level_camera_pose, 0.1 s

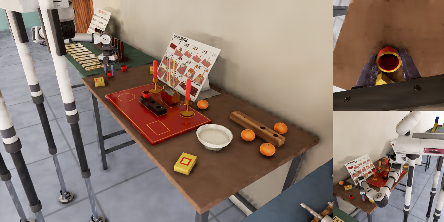R -361 599 1515, 0 100 0, 98 0 -21, 39. Base. Camera 631, 0 50 87, 100 -1 0
R410650629500600500598500479039 B500500500

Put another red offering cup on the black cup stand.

R410648629500600500598500479000
